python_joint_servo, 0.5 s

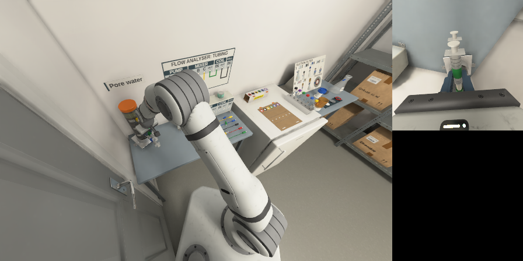R joints -58 42 95 4 24 -8, 401 558 171, 16 31 -94, -89 46 0, 20. Torso joints 578. Camera -3 167 802, 60 14 -79, 23 -97 0
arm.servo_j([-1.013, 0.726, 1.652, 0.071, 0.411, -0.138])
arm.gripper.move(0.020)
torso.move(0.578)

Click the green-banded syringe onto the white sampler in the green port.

arm.servo_j([-1.013, 0.725, 1.656, 0.071, 0.409, -0.138])
arm.gripper.move(0.036)
